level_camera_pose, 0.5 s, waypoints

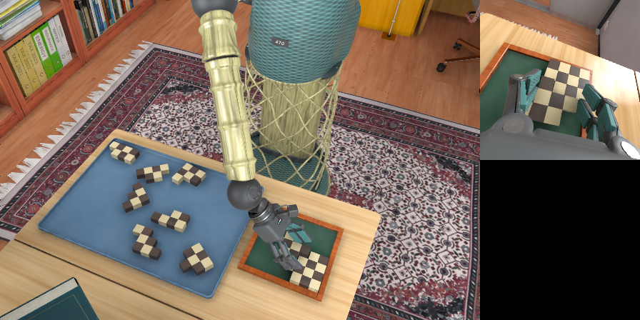R 170 996 584, 62 74 -27, -39 -1 -92, 76. Camera 1057, 1 74 67, 100 -2 0
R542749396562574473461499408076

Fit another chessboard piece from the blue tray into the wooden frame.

R543753395562574473460500408066
